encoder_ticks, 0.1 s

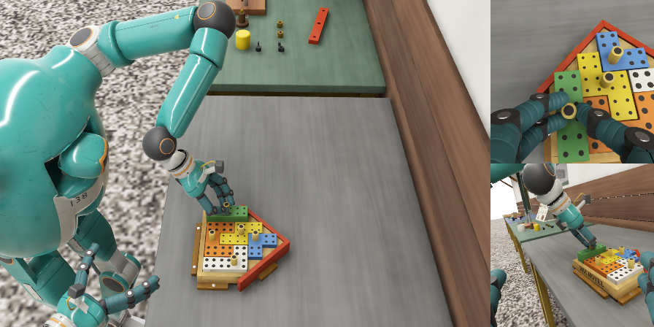R joints 12 39 15 119 -59 75 -145, 361 -181 162, 13 99 -7, 99 -13 -6, 126, tips 0 -75 146, 12 74 147, -12 74 147. L joints 121 45 -105 125 -113 79 34, 452 96 90, 53 20 -83, 25 -97 -7, 6, tips 0 11 145, 12 -12 147, -12 -12 146. Torso joints 463. Base. Camera 810 -619 1033, -28 65 -71, 92 39 0
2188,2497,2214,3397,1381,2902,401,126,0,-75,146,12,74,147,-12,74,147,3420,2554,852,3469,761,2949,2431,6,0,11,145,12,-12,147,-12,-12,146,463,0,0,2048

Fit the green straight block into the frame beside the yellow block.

2188,2497,2213,3397,1381,2902,401,126,0,-75,146,12,74,147,-12,74,147,3417,2557,852,3467,763,2944,2426,0,0,0,140,12,-2,143,-12,-5,143,463,0,0,2048
